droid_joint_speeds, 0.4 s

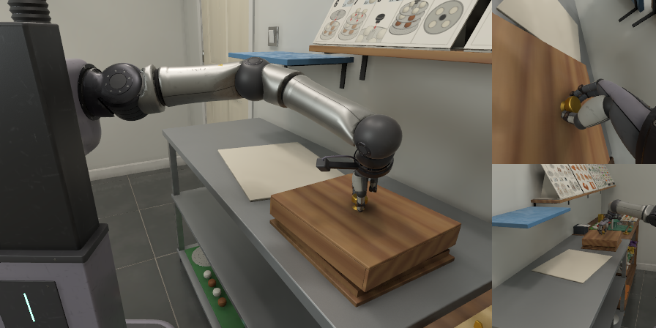R joints 144 80 -124 63 -74 98 49, -49 -660 95, 0 -7 -100, 96 -29 2, 13, tips 13 26 103, 20 54 105, 5 51 104, -8 36 47. Torso joints 709. Base. Camera -619 -427 416, 92 1 -38, 1 -100 0

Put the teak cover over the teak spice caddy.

[0.01, -0.02, 0.03, 0.05, 0.02, -0.06, 0.05, 1.00, -0.003, -0.002, 0.000, 0.000, 0.000, 0.000, 0.000, 0.000, 0.000, 0.000, 0.000, 0.000, 0.000, 0.000, 0.000, 0.000]
